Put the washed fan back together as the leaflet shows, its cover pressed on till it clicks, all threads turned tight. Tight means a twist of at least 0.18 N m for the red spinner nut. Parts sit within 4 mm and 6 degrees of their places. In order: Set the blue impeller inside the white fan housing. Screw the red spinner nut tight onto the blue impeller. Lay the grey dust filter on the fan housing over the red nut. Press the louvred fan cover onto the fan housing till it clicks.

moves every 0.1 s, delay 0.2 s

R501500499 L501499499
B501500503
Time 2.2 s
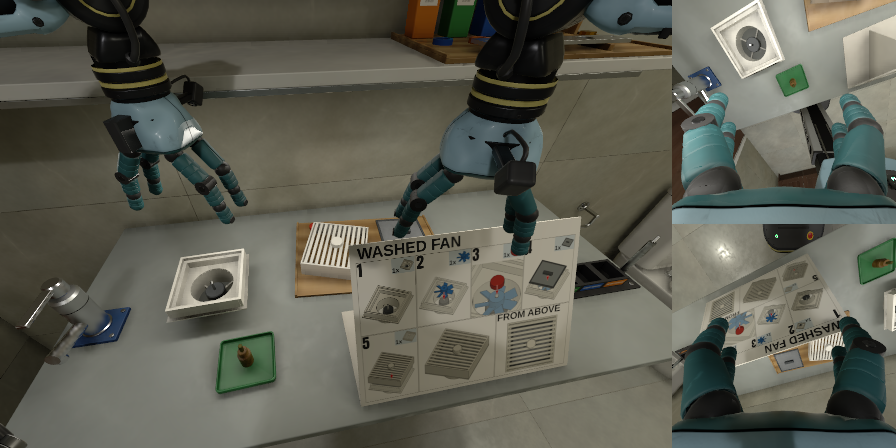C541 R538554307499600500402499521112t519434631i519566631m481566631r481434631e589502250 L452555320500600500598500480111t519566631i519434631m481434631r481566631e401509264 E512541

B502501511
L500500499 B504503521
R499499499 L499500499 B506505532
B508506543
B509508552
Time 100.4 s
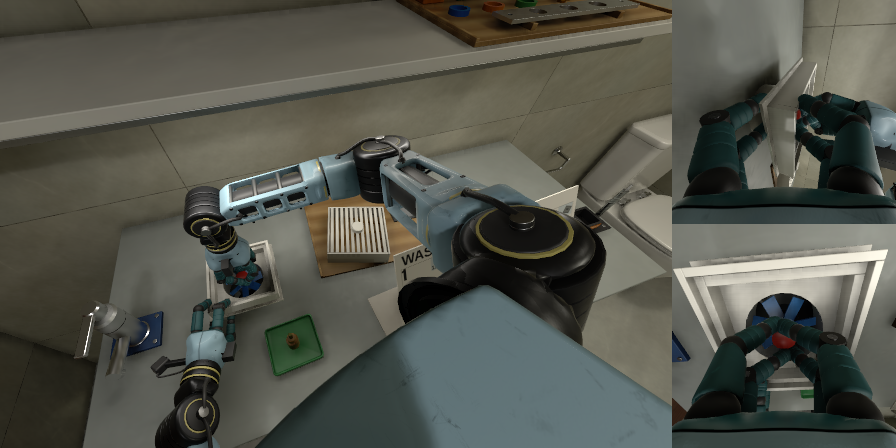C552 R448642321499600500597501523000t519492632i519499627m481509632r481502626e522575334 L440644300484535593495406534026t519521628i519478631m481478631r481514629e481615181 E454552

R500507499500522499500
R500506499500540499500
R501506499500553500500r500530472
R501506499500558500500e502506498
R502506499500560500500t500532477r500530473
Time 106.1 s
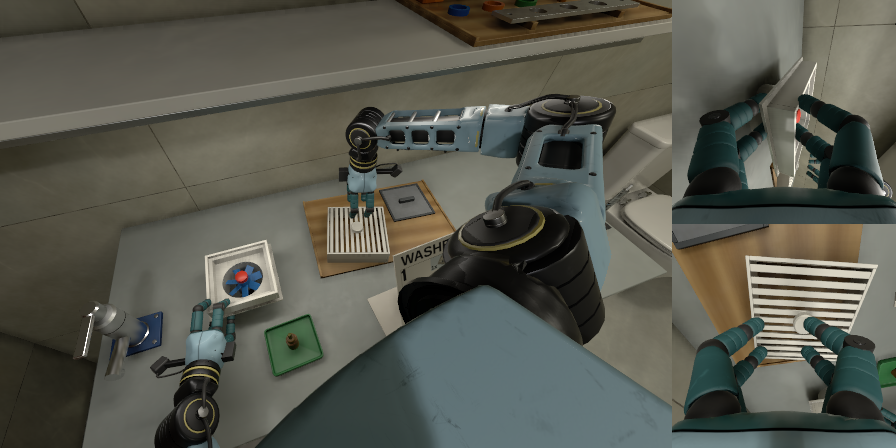C552 R522632369499600500509500400040t518472631i519528631m481528631r481472631e581554327 L439643300484535592494406534026t519521628i519478631m481478631r481514629e481615181 E454552

R556502535500493499500
R556505535501494499500
R554510534501494499500
R548517530501494500500
R539524523501494500500
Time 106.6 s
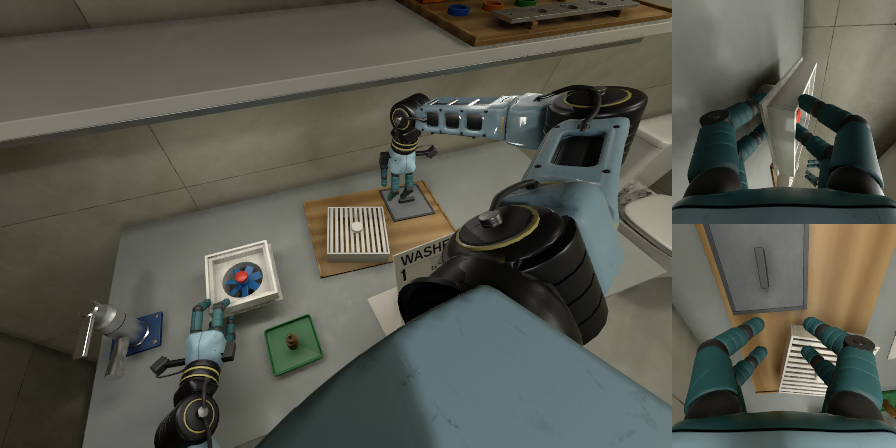C552 R547634386500600499519499402040t518472631i519528631m481528631r481472631e584551325 L439643300484535592494406534026t519521628i519478631m481478631r481514629e481615181 E454552

R524526513501496499500
R510523505501497499500
R502515500
hold
hold
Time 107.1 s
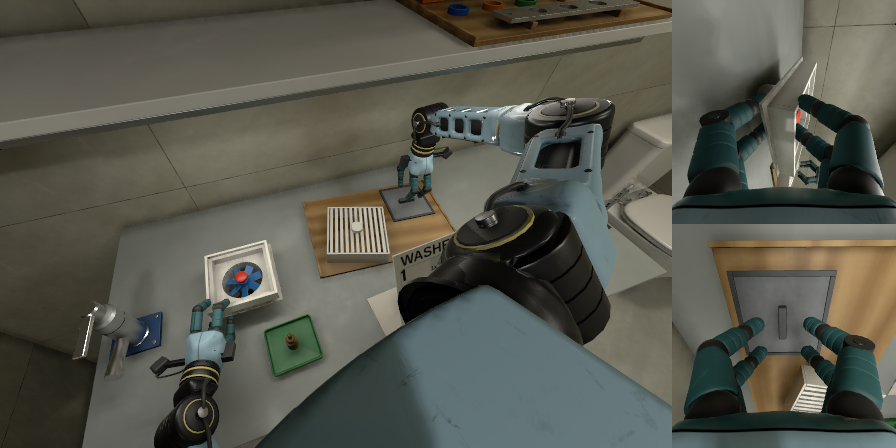C552 R557644392500600499525499403040t518472631i519528631m481528631r481472631e580557327 L439643300484535592494406534026t519521628i519478631m481478631r481514629e481615180 E454552

hold
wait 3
R499499498
hold
hold
hold
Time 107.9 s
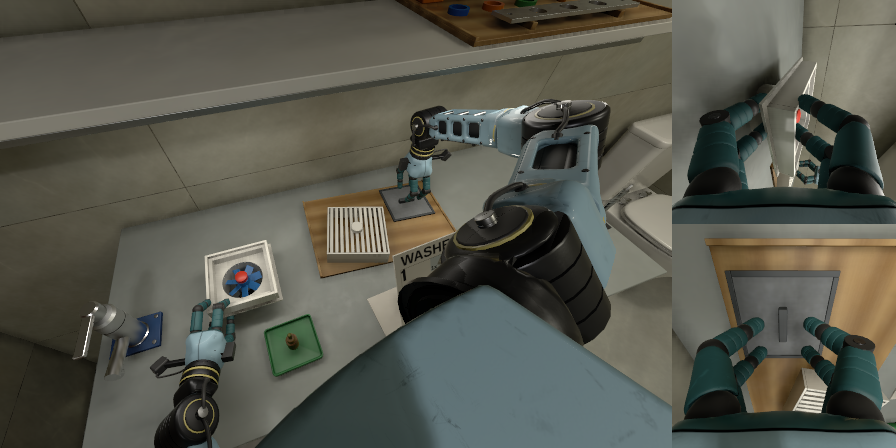C552 R557645392500600500525500403040t518472631i519528631m481528631r481472631e580557327 L439643300484535592494406534026t519521628i519478631m481478631r481514629e481615181 E454552

R500505499t500506500i500495500m500494500r500505500 L500499498t500476490i499537480m499536481r499471483
R499511499 Lt500492498i500514496m500514496r500489496
R499516499t500506500i500495500m500494500r500505500 Lt500501500i500499500m500499500r500501500
R499516499t500506500i500495500m500494500r500505500 Lt500503500i500497500m500497500r500503500
R500514499t500506500i500495500m500494500r500505500 Lt500505500i500496499m500496500r500505500
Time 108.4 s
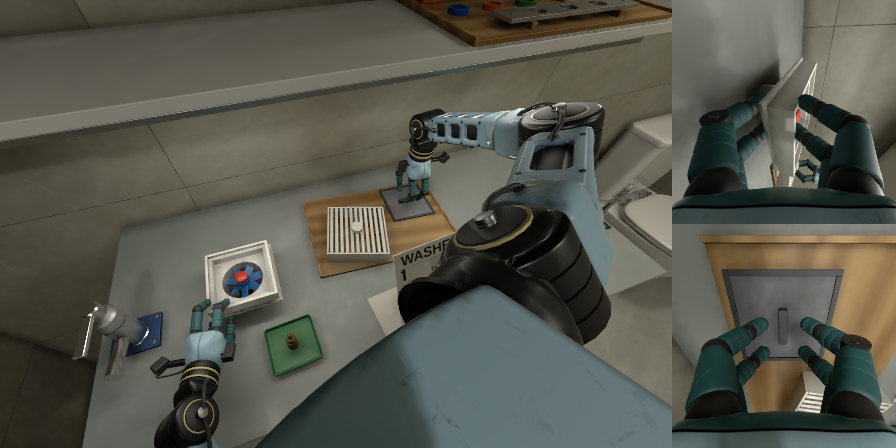C552 R557648392500600500525500403029t518478631i519524631m481523631r481476631e579559328 L439643300484535592494406534029t519522629i519477632m481476631r481515629e481615180 E454552

R500511499t500506500i500495500m500494500r500505500 Lt500514502i500487499m500488500r500519501
R500507499t500506500i500495500m500494500r500505500 Lt500514502m500488500r500519502
R500504499t500506500i500495500m500494500r500505500 Lt500507501i500492500m500492500r500514501
Rt500506500i500495500m500494500r500505500 Lm500497500
Rt500506500i500495500m500494500r500505500 Lt500499500r500502500
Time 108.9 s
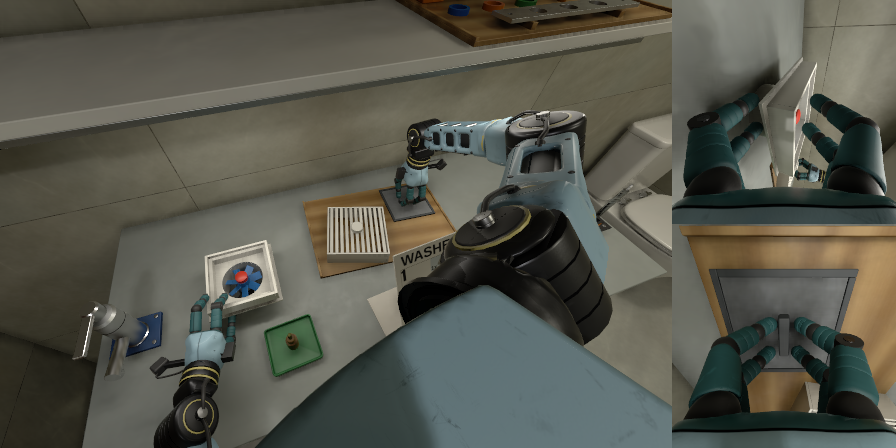C552 R557653393500600500525500403013t518487632i519516631m481514631r481483631e577561328 L439643300484535592494406534056t519536631i519464631m481465631r481534631e481615180 E454552

R500499498t500500499i500498500m500500499r500505500
Rt500500499i500501500m500500499r500505500
Rt500505498i500495498m500493497r500504498
Rt500509497i500490496m500487495r500507496
Rt500511496i500485494m500483493r500511494
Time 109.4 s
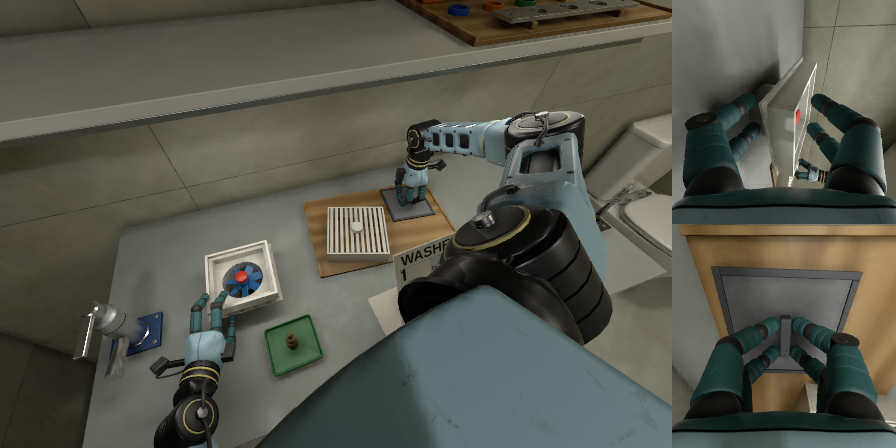C552 R557653393500600500525500403009t518489631i519515631m481513631r481488631e577562328 L439643300484535592494406534055t519536631i519464631m481464631r481535631e481615180 E454552

R500496498i500485494m500484494r500512495 L500499497
R499482498m500485494 L501497491
R497465497m500486494 L503494483
R488452491r500513495 L504491475
R477448484 L505489470
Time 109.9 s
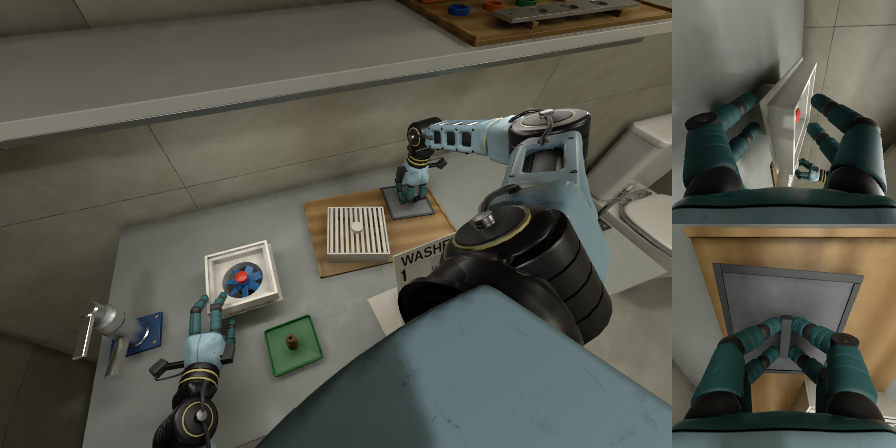C552 R556646392500600500525500403007t519491631i519514631m481511631r481488631e579558327 L440642296484535592494406534055t519535631i519464631m481464631r481535631e482614178 E454552

R465455475500499500500 L505488468
R455465470 L505488469
R448477465 L504488470
R445485463499499501500 L504489471
R444492462 L504491475
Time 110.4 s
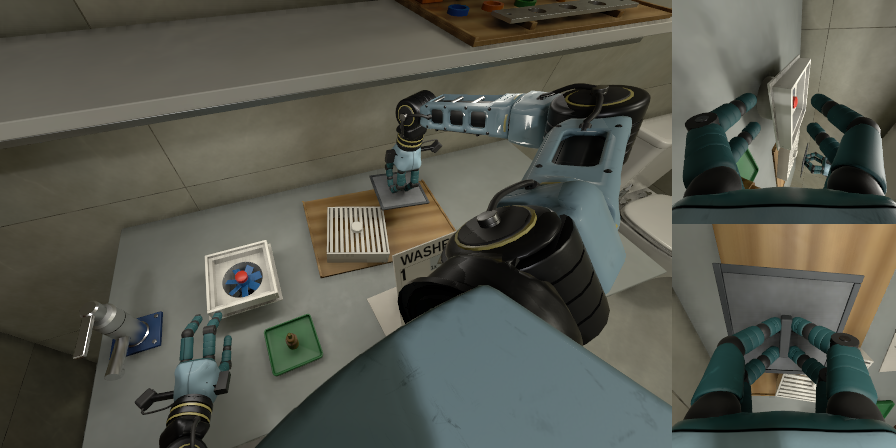C552 R541630382501600501526501403007t519491631i519514631m481511631r481488631e584550324 L442637285484535592494406534055t519535631i519464631m481464631r481535631e485610166 E454552

R443496462499499501500 L504493480
R443498462 L502496488
R443498462500499500500
R444499462500498500500e478518514
R444499463e473518515
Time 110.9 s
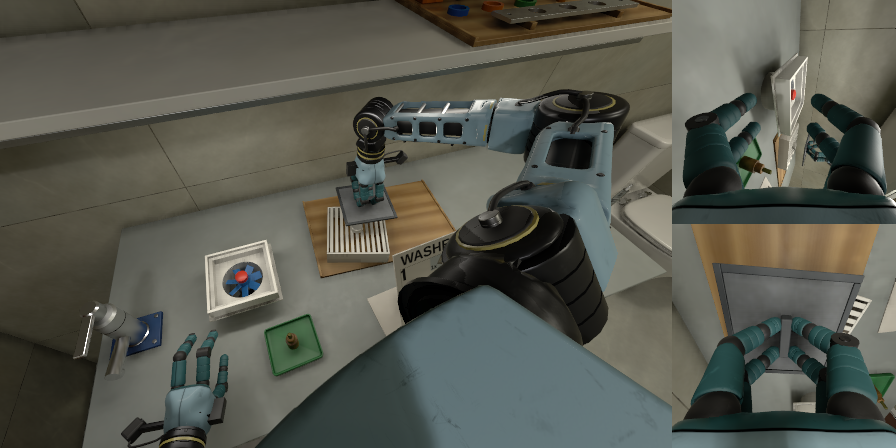C552 R516629366500600500527500404007t519491631i519514631m481511631r481488631e580555328 L443635277484535592494406534055t519535631i519464631m481464631r481535631e486606158 E454552

R444499462
R444499462500499501500
R444499462
R444499462500499501500
R444499462
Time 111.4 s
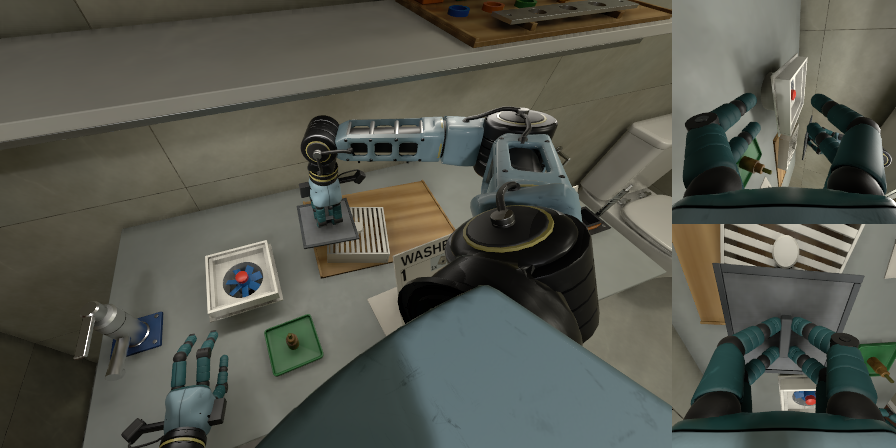C552 R491629349500600501529500404007t519491631i519514631m481511631r481488631e565565334 L443635277484535592494406534055t519535631i519464631m481464631r481535631e486606158 E454552

R444499462500499500500
R444498462500499501500
R445499462500498501500
R449499463e448510497
R453500467
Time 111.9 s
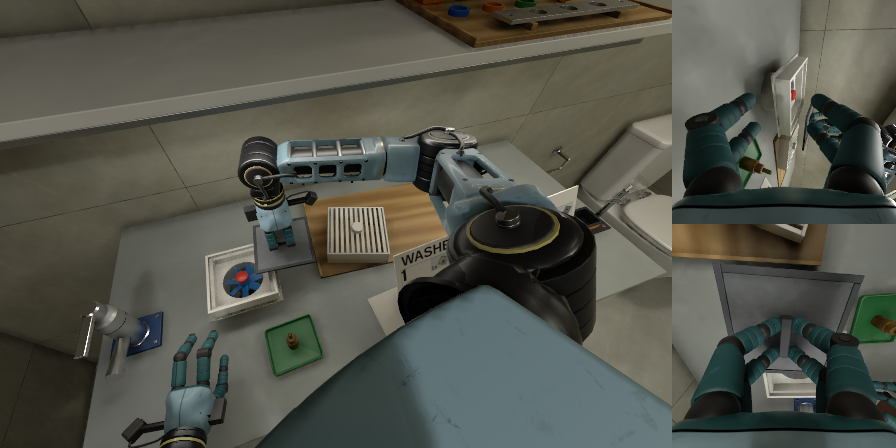C552 R464629331500600500531500405007t519491631i519514631m481511631r481488631e542575336 L444635277484535592494406534055t519535631i519464631m481464631r481535631e486606158 E454552

R460501472500499501500
R467504477
R478508484500499501500
R488511490
R495509495
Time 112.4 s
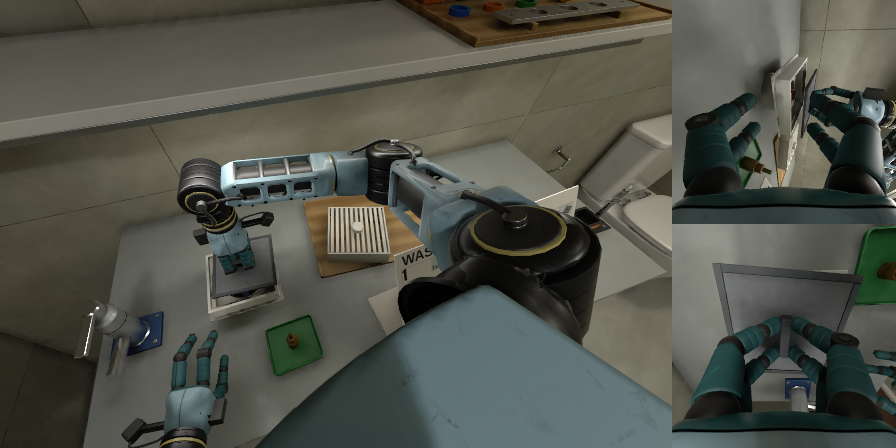C552 R449630322500600500532500405007t519491631i519514631m481511631r481488631e524577333 L444635277484535592494406534055t519535631i519464631m481464631r481535631e486606158 E454552

R499506498
hold
R501501499
R501501499
R500501499
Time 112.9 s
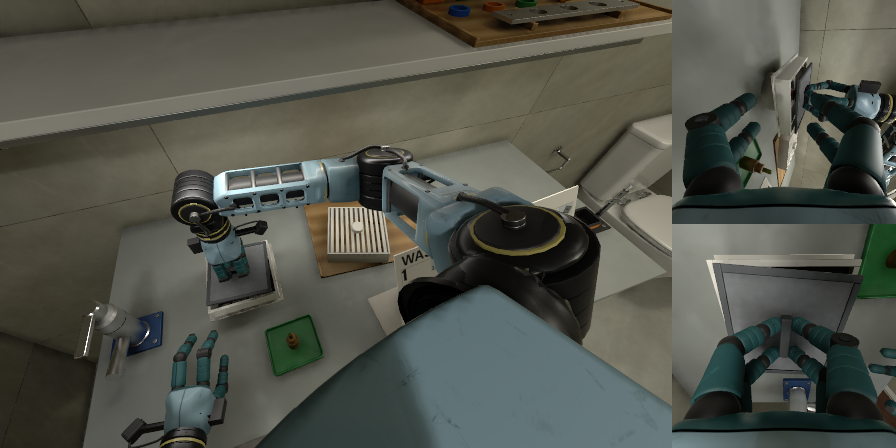C552 R448633320500600500532500405007t519491631i519514631m481511631r481488631e523579333 L444635277484535592494406534055t519535631i519464631m481464631r481535631e486606158 E454552

hold
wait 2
Rt500508497i500485494r500514494
hold
R502500499 L501499499
hold
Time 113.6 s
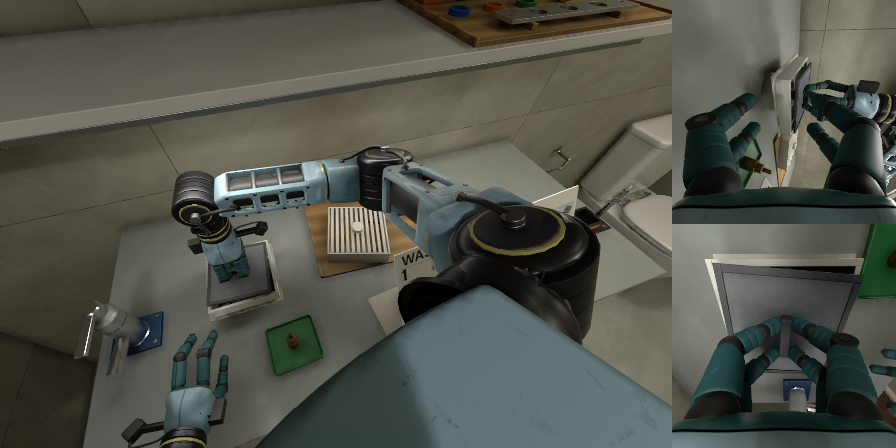C552 R447634320500600500532500405007t519491631i519514631m481511631r481488631e523579332 L444635277484535592494406534055t519535631i519464631m481464631r481535631e486606158 E454552

hold
L501500499
R500499500
hold
R500499499500499500500
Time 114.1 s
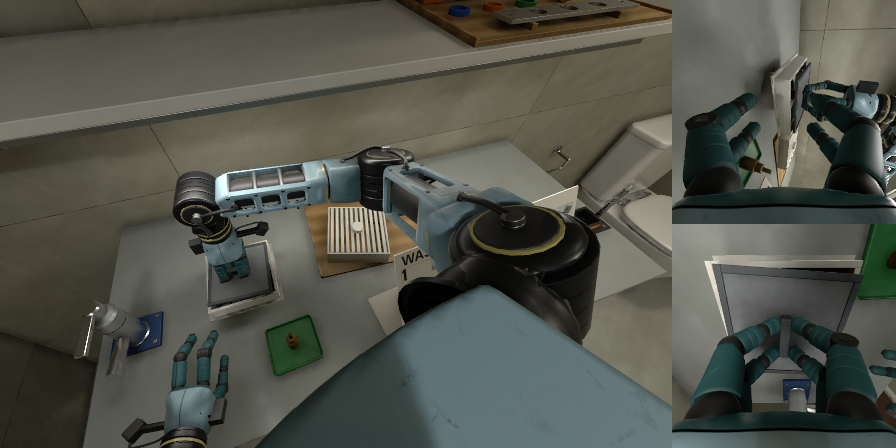C552 R448634320500600500532500405007t519491631i519514631m481511631r481488631e523579333 L444635277484535592494406534055t519535631i519464631m481464631r481535631e486606158 E454552

R501499499500496500500
R501500499500492500500
R501501499
R500502499
R500503499
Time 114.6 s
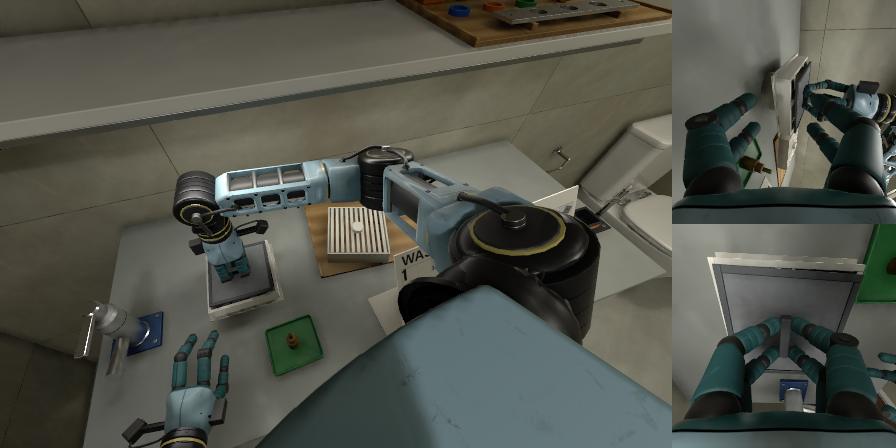C552 R448634321500600500538500408007t519491631i519514631m481511631r481488631e523579333 L444635277484535592494406534055t519535631i519464631m481464631r481535631e486606158 E454552

R500505499
R501505499
R501505499
R501504499
R501503499
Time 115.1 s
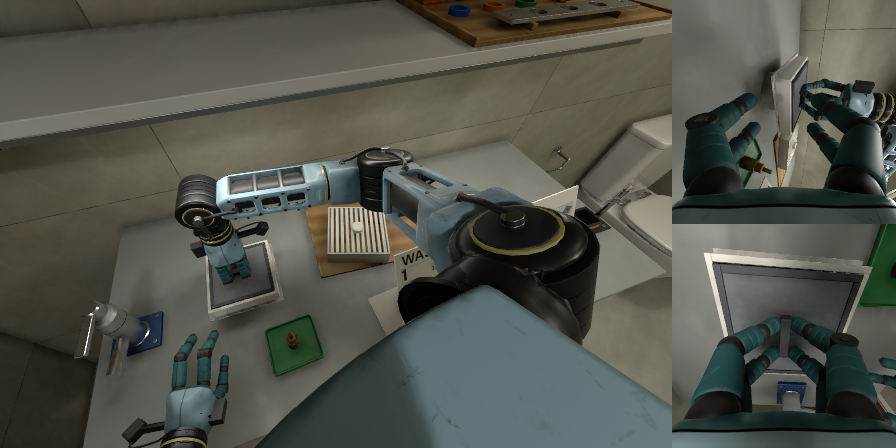C552 R448636321500600500539500408007t519491631i519514631m481511631r481488631e523579332 L444635277484535592494406534055t519535631i519464631m481464631r481535631e486606158 E454552

hold
Rm500487495
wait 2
R500499499t500504498i500492497m500493497r500507497
R500498499t500499500i500499500m500500499r500499500
Rt500498500i500502500m500502500r500498500
R501497499500499500500t500496500i500504500m500504500r500496500
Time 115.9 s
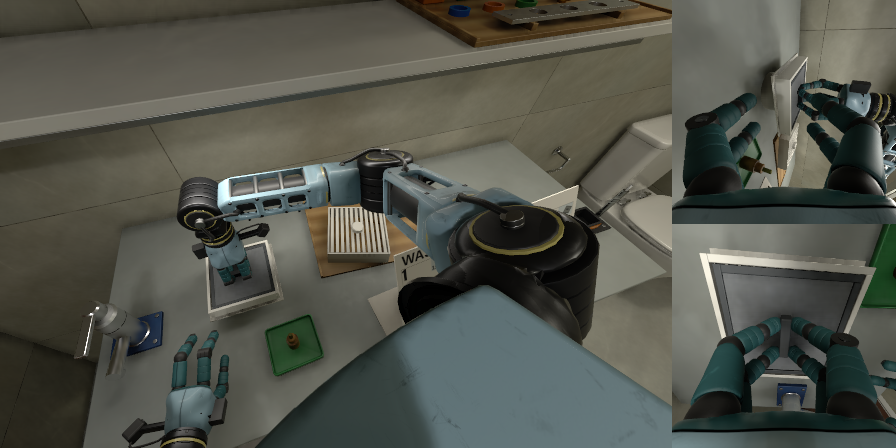C552 R448637321500600500539500408008t519490631i519514631m481511631r481487631e523580332 L444635277484535592494406534055t519535631i519464631m481464631r481535631e486606158 E454552

R504487501500496500500t500489500i500511500m500510500r500490500
R510476504500491500500t500477500i500522500m500521500r500479500
R524475512501486500500t500481500i500515500m500518500r500484500
R537482519500482500500t500489499
R546491524500479499500
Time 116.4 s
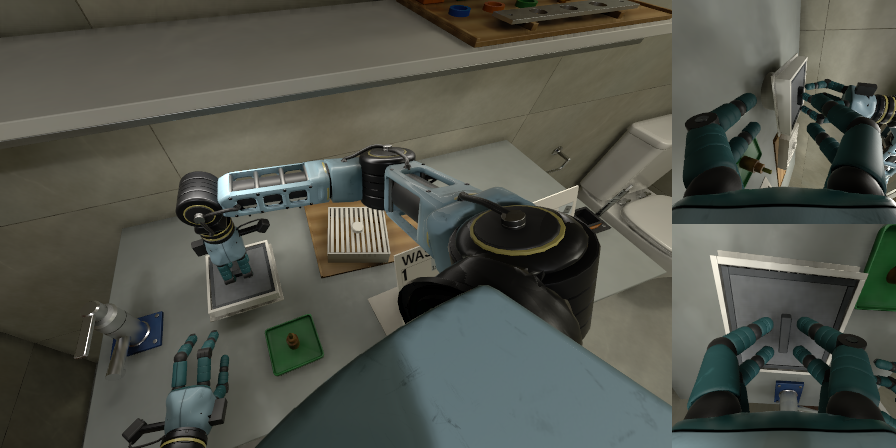C552 R450632322499600500545500411040t519472632i519529632m481526632r481473631e527577334 L444635277484535592494406534055t519535631i519464631m481464631r481535631e486606158 E454552

R549497526500478499500
R550499526500478499500
R550500525500478499500
R549500525500478499500
R549500525500478499500
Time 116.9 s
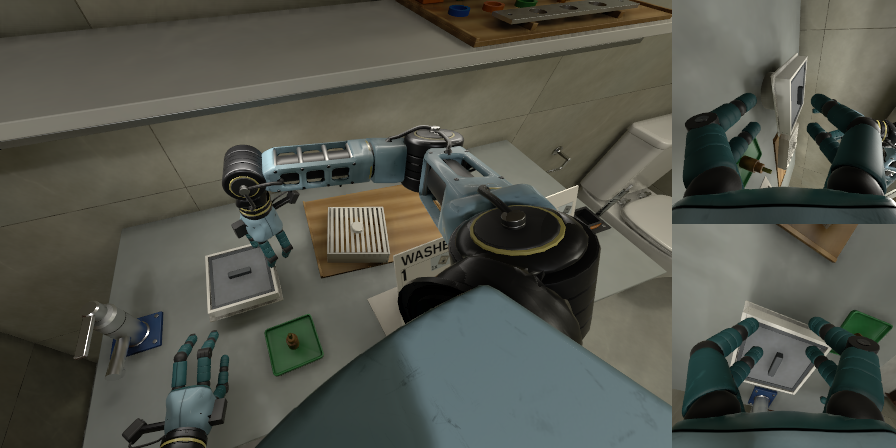C552 R470628333499600500571501430051t519466631i519533631m481534631r481467631e548571337 L444635277484535592494406534055t519535631i519464631m481464631r481535631e486606158 E454552

R549500526500478499500
R549500526500478499500
R549500526500478499500
R549500525500479499500
R549501524500479500500
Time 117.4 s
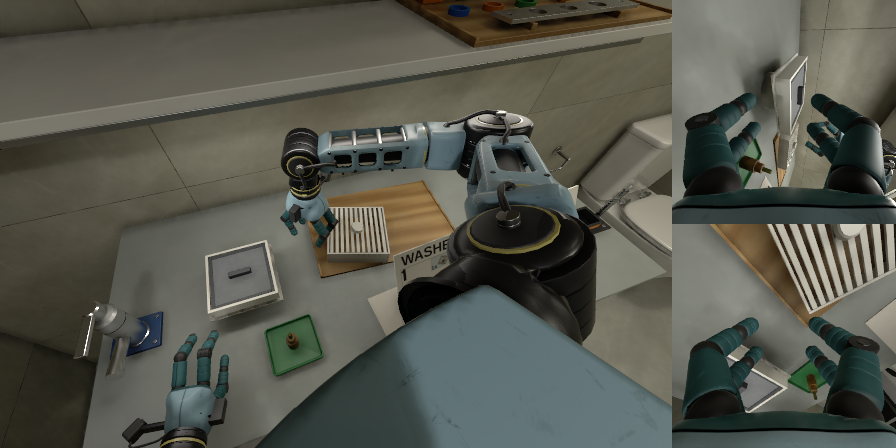C552 R492629345500600500591500458051t519466631i519533631m481534631r481467631e568562334 L444635277484535592494406534055t519535631i519464631m481464631r481535631e486606158 E454552

R547502524500478500500
R543504522501478500500
R536508519501479499500
R523512511500485499500
R510515505500492499500
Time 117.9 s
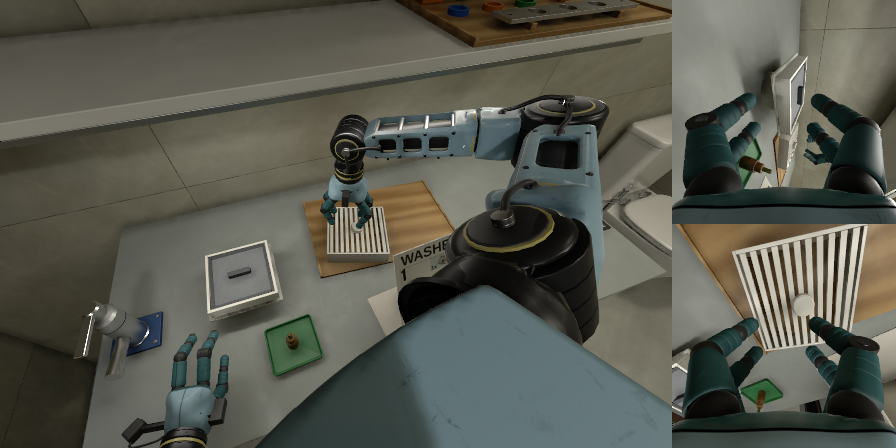C552 R512630356499600500600501490051t519466631i519533631m481534631r481467631e581554327 L444635277484535592494406534055t519535631i519464631m481464631r481535631e485606158 E454552

R503512501
R500506499
hold
hold
hold
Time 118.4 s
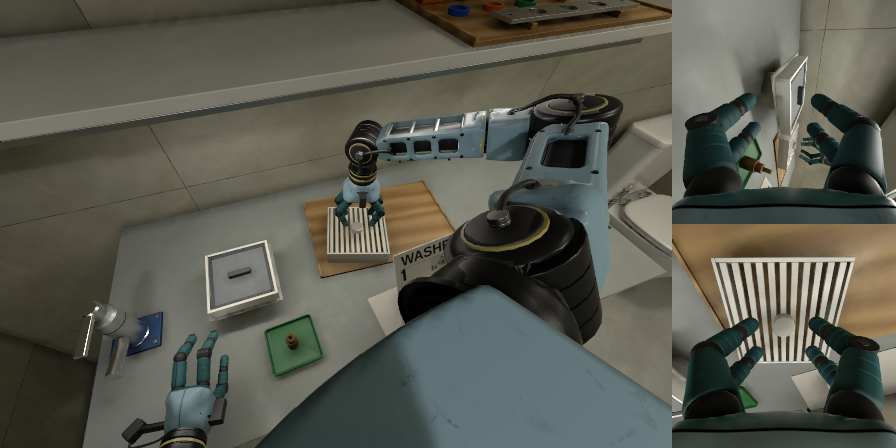C552 R517635359500600500600500501051t519466631i519533631m481534631r481467631e581554327 L444635277484535592494406534055t519535631i519464631m481464631r481535631e486606158 E454552

hold
hold
R499499498
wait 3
R499505499t500505500i500495500m500495500r500505500
R499512498
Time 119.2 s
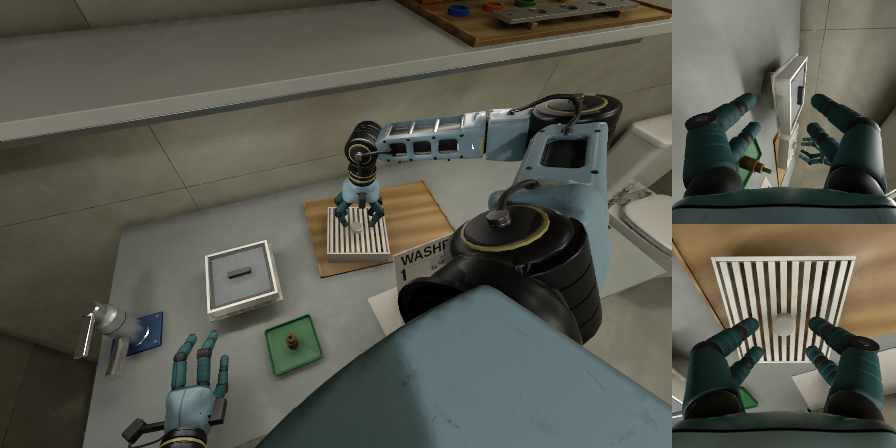C552 R516635358500600500600500500051t519466631i519533631m481534631r481467631e581554327 L444635277484535592494406534055t519535631i519464631m481464631r481535631e486606158 E454552

R499516498t500505500i500495500m500495500r500505500
R500516498t500505500i500495500m500494500r500505500
R500514498t500505500i500494500m500494500r500505500
R500511498t500505500i500494500m500494500r500505500
R500507499t500505500i500494500m500494500r500505500
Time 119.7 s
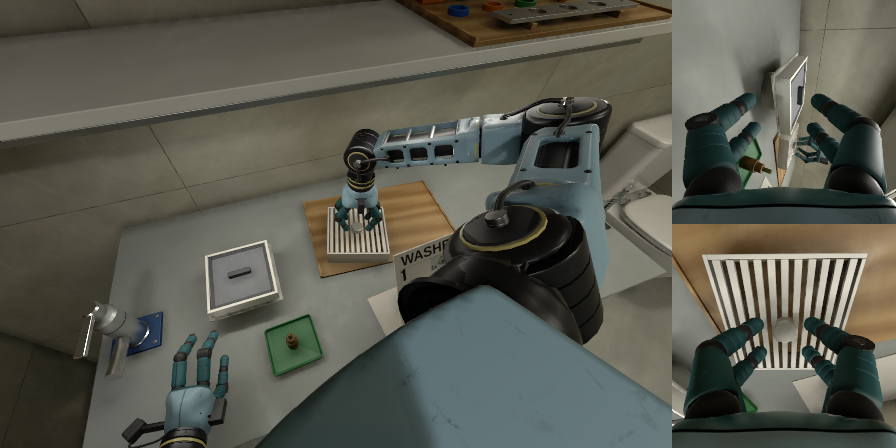C552 R516641358500600500600500500038t519473631i519527631m481527632r481473631e579557328 L444635277484535592494406534055t519535631i519464631m481464631r481535631e486606158 E454552

R500504499t500505500i500494500m500494500r500505500
R500502499t500505500i500494500m500494500r500505500
Rt500505500i500494500m500494500r500505500
Rt500505500i500494500m500494500r500505500
Rt500504500i500494500m500494500r500505500
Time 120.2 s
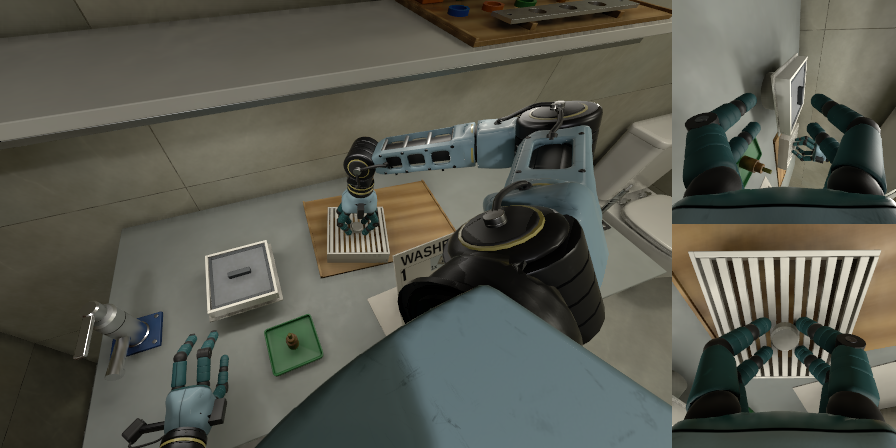C552 R516644358500600500600500500021t519481631i519518631m481519632r481480631e579558328 L444635277484535592494406534055t519535631i519464631m481464631r481535631e486606158 E454552

Rt500505500i500500499m500494499r500505500
Rt500501500i500497499m500496499r500502500
Rt500503498i500492497m500491496r500507497
Rt500506497i500488495m500486494r500512495
Rt500507497i500487495m500485494r500513495
Rm500491496r500510496
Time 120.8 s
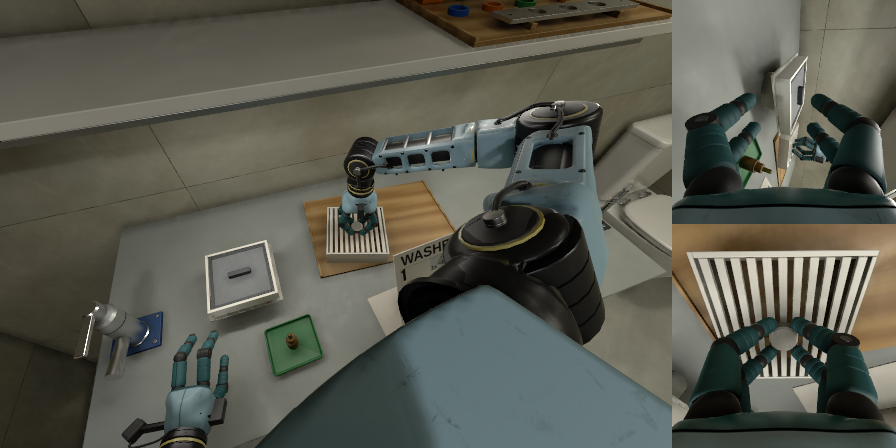C552 R516644358500600500600500500010t519486630i519512630m481514631r481486631e579558328 L444635277484535592494406534055t519535631i519464631m481464631r481535631e486606158 E454552

Rt500504498i500493497m500494497r500508497
R500496498t500503499i500495498m500496499r500506498
R499483498500502500500
R497467497500506500500
R490454493500512500500m500495498
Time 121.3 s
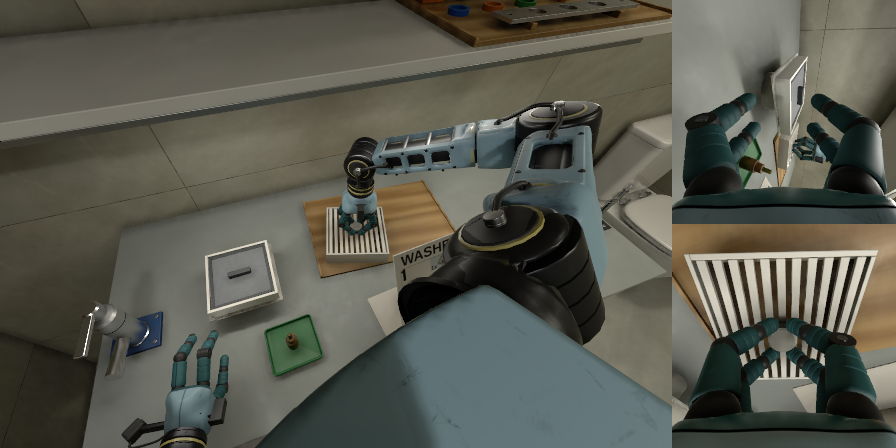C552 R516643358500600500600500500006t519487630i519510630m481510630r481487630e579557328 L444635277484535592494406534055t519535631i519464631m481464631r481535631e486606158 E454552

R479449487500517500500i500493497m500494497r500507497
R466454481500521500500t500504499i500492497m500493497r500509497
R456464475500522500500t500505498i500491496m500492496r500510496
R449475471500523500500e468516518
R445483470500522500500e459518520
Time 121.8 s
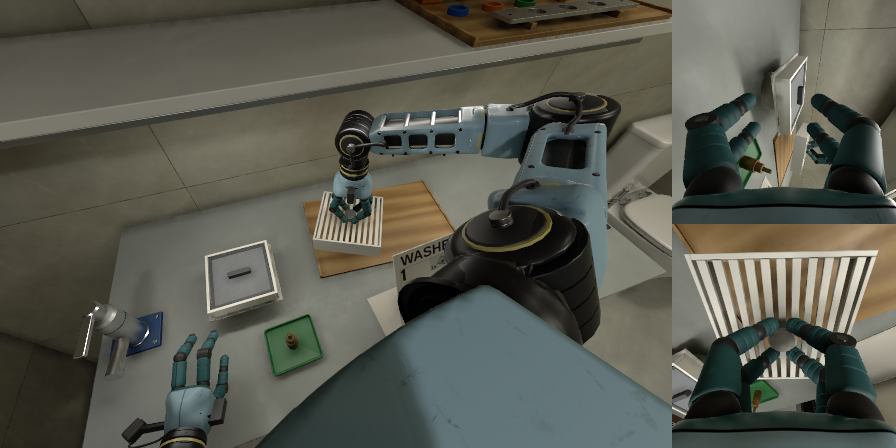C552 R508624354500600500598500478006t519487630i519510630m481510630r481488630e577556330 L444635277484535592494406534055t519535631i519464631m481464631r481535631e485606158 E454552

R444489469500522500500
R444494468500522500500
R444497467500523501500m500493497
R444498467500523501500
R443498467500522501500
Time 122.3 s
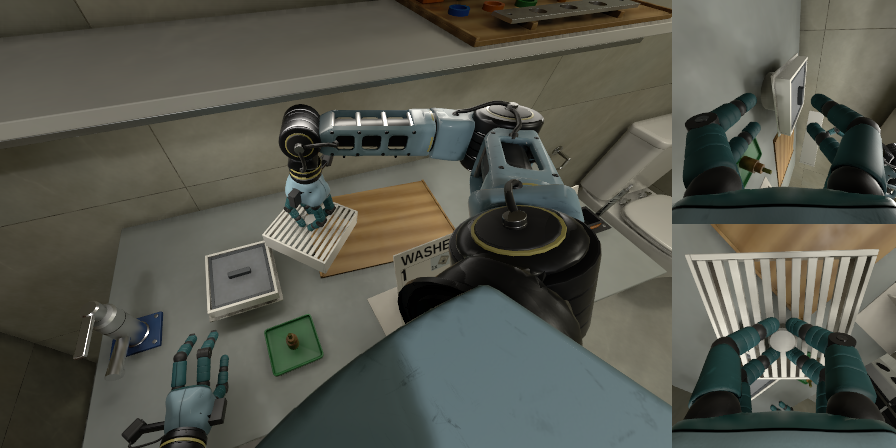C552 R484619340501600500584500446005t519488629i519510629m481510630r481488630e557565337 L444635277484535592494406534055t519535631i519464631m481464631r481535631e486606158 E454552

R444499468500522501500
R448499470500522501500
R453500472500522501500
R461502476500522501500
R468505480500522501500
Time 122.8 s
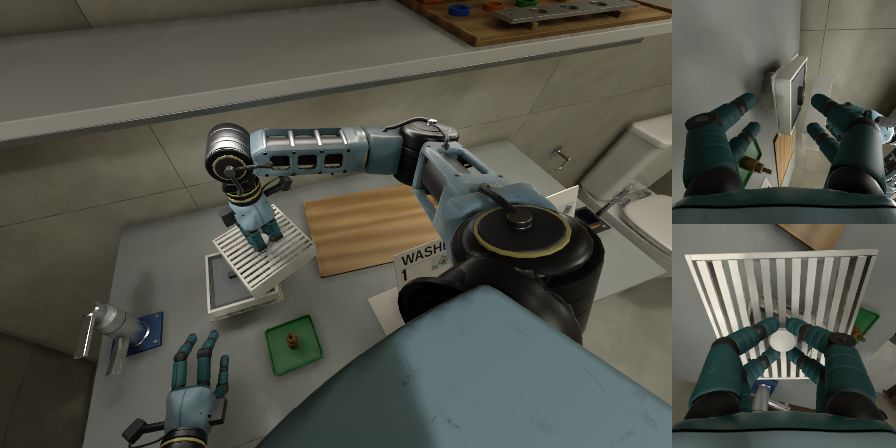C552 R459618327501600500561500420005t519488629i519510629m481510630r481488630e532571337 L444635277484535592494406534055t519535631i519464631m481464631r481535631e486606158 E454552

R479508487500520501500
R488510493500516501500
R496509497500510501500
R499506498
R500503499
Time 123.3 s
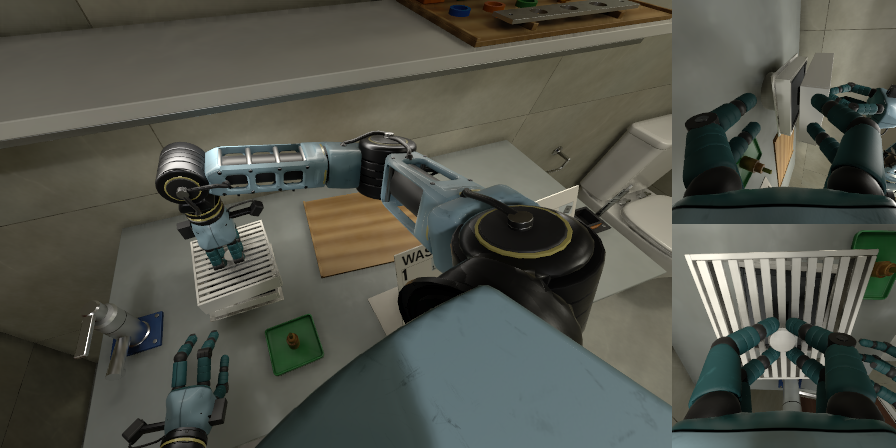C552 R448622320500600500534499406005t519488629i519510629m481510630r481488630e522575334 L444635277484535592494406534055t519535631i519464631m481464631r481535631e487606158 E454552

hold
R501500499t499505498r501510495
hold
hold
hold
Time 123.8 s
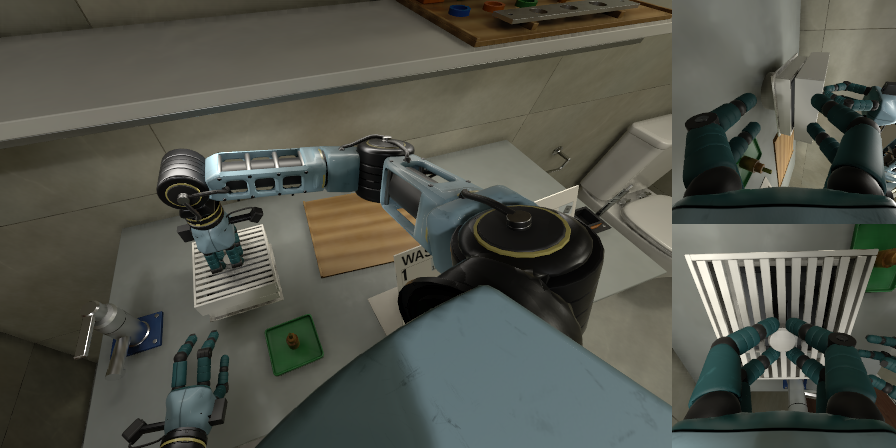C552 R447623320500600500532500405005t519488629i519510629m481510630r481488630e522575334 L444635277484535592494406534055t519535631i519464631m481464631r481535631e486606158 E454552

hold
R501499500
hold
hold
R501499499
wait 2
R501502498501502500500
R502504497501503500500
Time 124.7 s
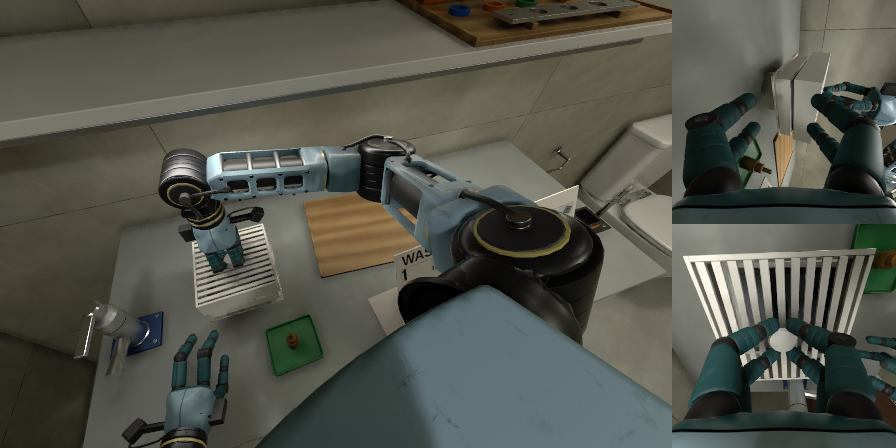C552 R448623320500600500532500405005t519488629i519510629m481510630r481488629e523575334 L444635277484535592494406534055t519535631i519464631m481464631r481535631e486606158 E454552

R502505497
R502506497
R501507498i501490496m501493498
R500509499
R500509499
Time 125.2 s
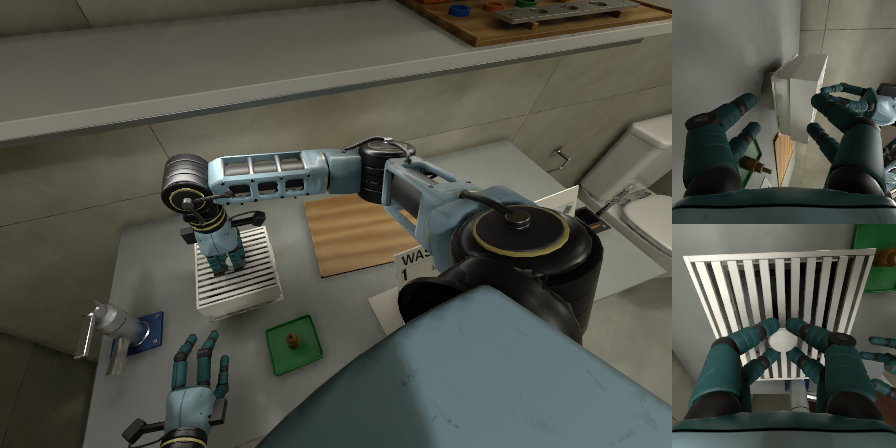C552 R448626320500600500530500404005t519488629i519510629m481510630r481488629e523576334 L444635277484535592494406534055t519535631i519464631m481464631r481535631e486606158 E454552

R500508499
hold
hold
hold
R501504499
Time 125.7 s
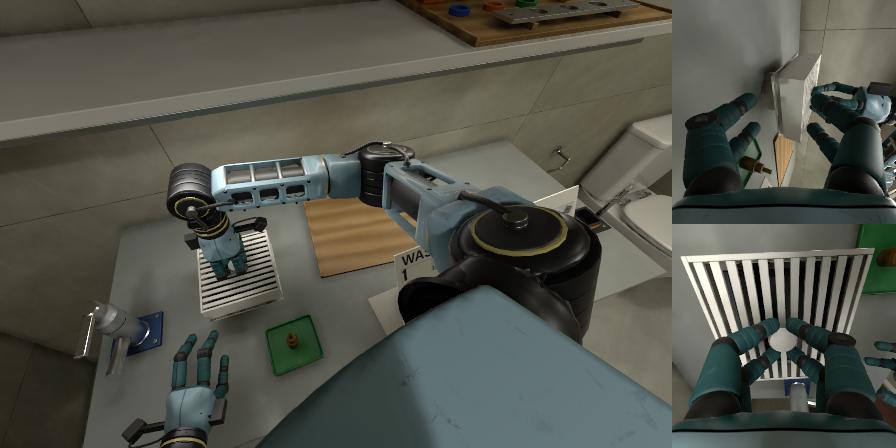C552 R448629320500600500530500405005t519488629i519510630m481510630r481488629e523577333 L444635277484535592494406534055t519535631i519464631m481464631r481535631e486606158 E454552

R501509499
R501512499
R500512499
R500512499
R501514499
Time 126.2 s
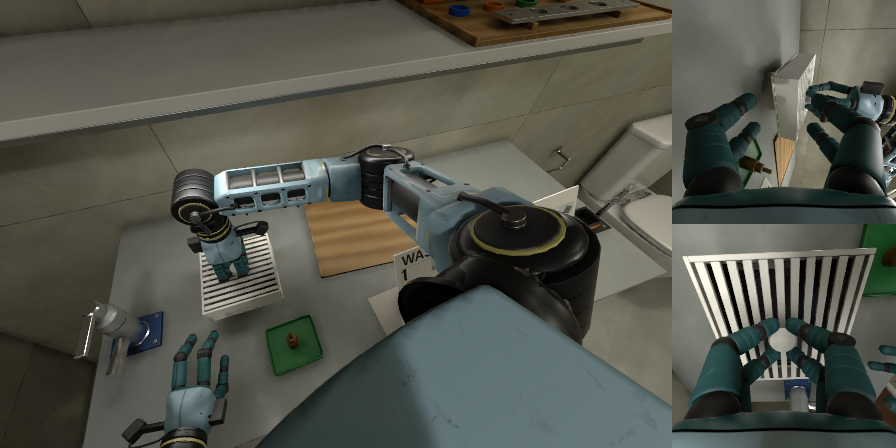C552 R448633320499600500530500405005t519488629i519509629m481509630r481488630e523579333 L444635277484535592494406534055t519535631i519464631m481464631r481535631e486606158 E454552

Ri500492497m500491496r500510497
hold
R500508499
R501503499499500499500
R501498499
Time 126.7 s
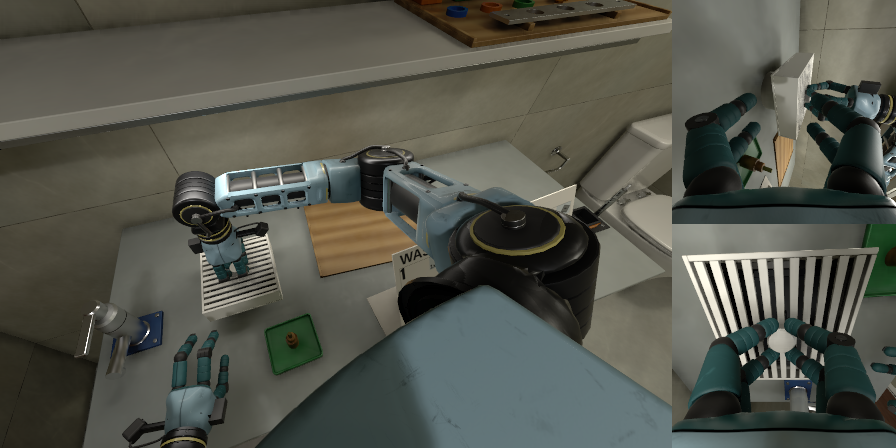C552 R447633321499600501530501405005t519487629i519508629m481509629r481487629e523579333 L444635277484535593494406534055t519535631i519464631m481464631r481535631e485606159 E454552

R501495499
R501495499
hold
hold
R500496498
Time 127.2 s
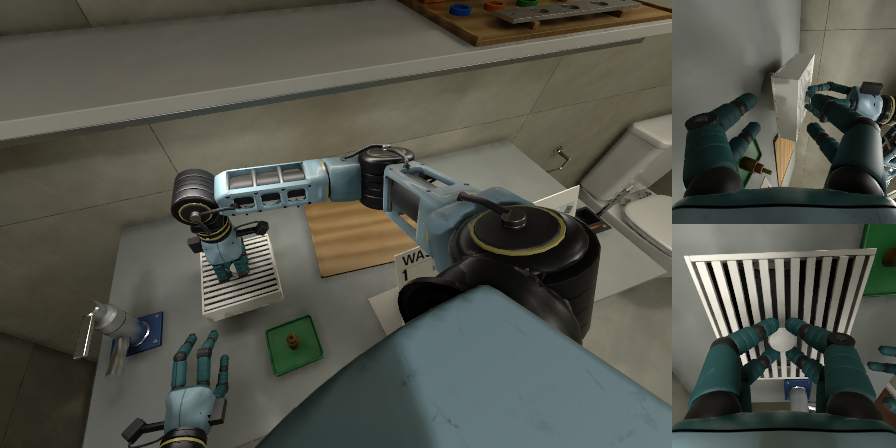C552 R448632320500600500530500405005t519488629i519509630m481509630r481488630e524578333 L444635277484535592494406534055t519535631i519464631m481464631r481535631e487606158 E454552

hold
R500497499
hold
R501498499t500503499i500494497m500493497r500506497
R501499499t500501500i500499500m500498500r500501500
R501500498t500499500i500502500m500502500r500498500
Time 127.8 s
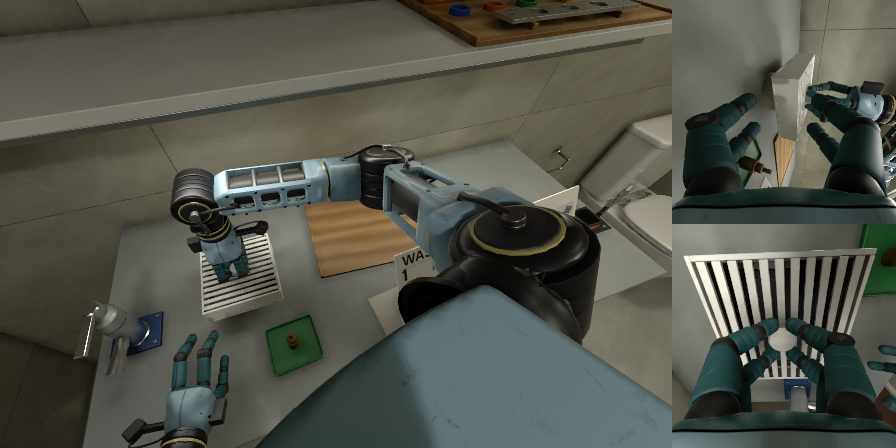C552 R448632320500600500530500405006t519487630i519509630m481509630r481488630e523578333 L444635277484535592494406534055t519535631i519464631m481464631r481535631e486606158 E454552

Rt500497500i500504500m500504500r500497500
R500495499t500493500i500509500m500509500r500493500
R501483499t500478500i500524500m500524500r500479500
R505473496t500466500i500533501m500532501r500466499
R517471487t500463500i500538500m500538500r500463499
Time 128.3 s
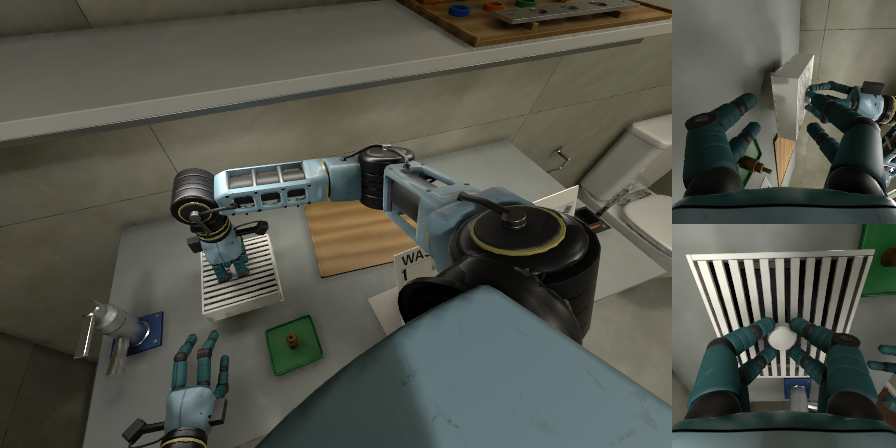C552 R448630320500600500530500405026t519477630i519520630m481520631r481478631e523578333 L444635277484535592494406534055t519535631i519464631m481464631r481535631e486606158 E454552

R530475479t500469500i500535500m500535500r500466499
R541485473m500524499r500478500
R545493470i500513499e531497506
R545498470
R541500471m500502500
